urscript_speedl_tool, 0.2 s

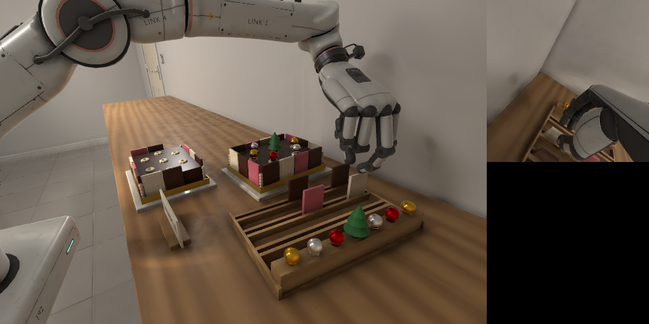R 226 211 453, -1 100 -1, 41 0 -91, 19, tips 21 47 177, 34 86 178, 9 87 178, -14 57 94, -30 55 85. Camera 1121, -3 41 91, 100 6 0

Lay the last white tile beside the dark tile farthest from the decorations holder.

speedl(in_tool([0.013, 0.016, 0.022, 0.00, 0.00, 0.00]), a=5)
rq_move(220)
set_thumb([0.000, 0.000, 0.000])
set_index([0.000, 0.000, 0.000])
set_middle([0.000, 0.000, 0.000])
set_ring([0.000, 0.000, 0.000])
set_little([0.000, 0.000, 0.000])
